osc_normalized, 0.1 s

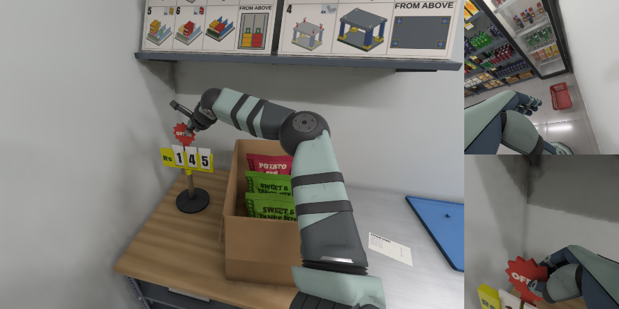R 677 -429 1250, 57 29 -77, 48 -87 3, 1, tips 13 31 104, 20 45 105, 5 45 105, -9 36 47. L 201 475 1459, 36 5 -93, 83 -47 30, 81, tips 13 10 103, 18 -89 104, 3 -89 105, -11 -90 102. Base. Head -47 33. Camera 115 -66 1575, 57 -61 -54, -73 -68 0

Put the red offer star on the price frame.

[0.001, -0.005, -0.004, 0.000, 0.000, 0.000, 0.93, 0.000, 0.000, 0.000, 0.000, 0.000, 0.000, 0.000, 0.000, 0.000, 0.000, 0.000, 0.000, 0.000, 0.000, 0.000, 0.000, 0.000, 0.000, -1.00, 0.000, 0.000, 0.000, 0.000, 0.000, 0.000, 0.000, 0.000, 0.000, 0.000, 0.000, 0.000, 0.000, 0.000, 0.000, 0.000, 0.000]
